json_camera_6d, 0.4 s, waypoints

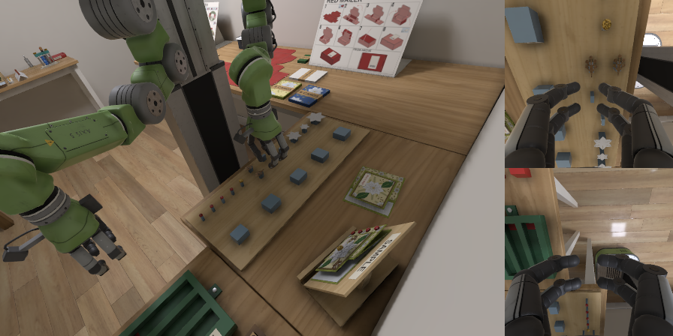R -289 173 491, 20 70 68, -70 -38 60, 22, tips 18 -19 131, 18 19 130, -18 19 131, -18 -19 130. L 51 -30 695, 21 70 68, -65 -42 63, 26, tips 18 21 146, 18 -21 147, -18 -21 146, -18 21 147. Base. Camera 1312, -18 -72 -67
{"right": {"position": [-0.289, 0.173, 0.491], "rotation": [-0.682, 0.603, -0.413, -0.702, -0.383, 0.600], "gripper": 0.022, "thumb": [0.018, -0.019, 0.131], "index": [0.018, 0.019, 0.130], "middle": [-0.018, 0.019, 0.131], "ring": [-0.018, -0.019, 0.130]}, "left": {"position": [0.051, -0.030, 0.695], "rotation": [-0.725, 0.581, -0.370, -0.654, -0.415, 0.632], "gripper": 0.026, "thumb": [0.018, 0.021, 0.146], "index": [0.018, -0.021, 0.147], "middle": [-0.018, -0.021, 0.146], "ring": [-0.018, 0.021, 0.147]}, "base": [0.000, 0.000, 0.000]}

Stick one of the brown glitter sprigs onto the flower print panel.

{"right": {"position": [-0.289, 0.173, 0.491], "rotation": [-0.682, 0.603, -0.413, -0.702, -0.383, 0.600], "gripper": 0.022, "thumb": [0.018, -0.020, 0.131], "index": [0.018, 0.019, 0.130], "middle": [-0.018, 0.019, 0.130], "ring": [-0.018, -0.019, 0.130]}, "left": {"position": [-0.002, -0.036, 0.714], "rotation": [-0.683, 0.601, -0.415, -0.701, -0.380, 0.604], "gripper": 0.026, "thumb": [0.018, 0.021, 0.146], "index": [0.018, -0.021, 0.146], "middle": [-0.018, -0.021, 0.146], "ring": [-0.018, 0.021, 0.146]}, "base": [0.000, 0.000, 0.000]}
